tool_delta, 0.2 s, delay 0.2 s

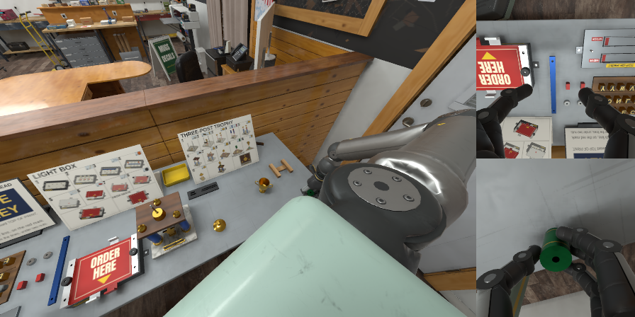R 378 746 412, 1 100 0, 99 -1 15, 33, tips 0 -26 145, 23 10 147, 0 25 147, -23 10 147. L -677 524 -39, 0 100 0, -94 0 -34, 55, tips 0 37 144, 23 -102 129, 0 -36 147, -23 -103 129. Base. Camera 786, 0 75 66, 100 0 0

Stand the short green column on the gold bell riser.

R500500500500500500483t500508498i500495498m500496499r500496499 L500500500500500500501t500500500i500501500m500500500r500501500 B500500500
